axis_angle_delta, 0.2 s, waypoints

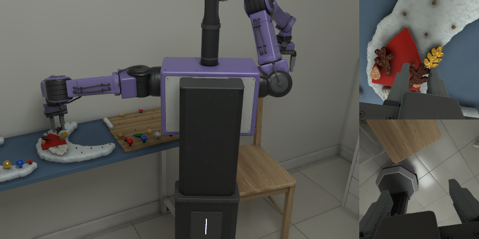R 451 -348 344, 0 0 -100, 0 -100 0, 94. L 312 667 89, 0 0 -100, 51 -86 0, 31. Base. Camera -1256 80 927, 89 2 -45, 2 -100 1

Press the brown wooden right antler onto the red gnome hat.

right position: 0.0 -0.1 0.0
left position: -0.2 0.6 -0.3; rotation: 0.90 0.41 0.15 0.4; gripper: 0.0
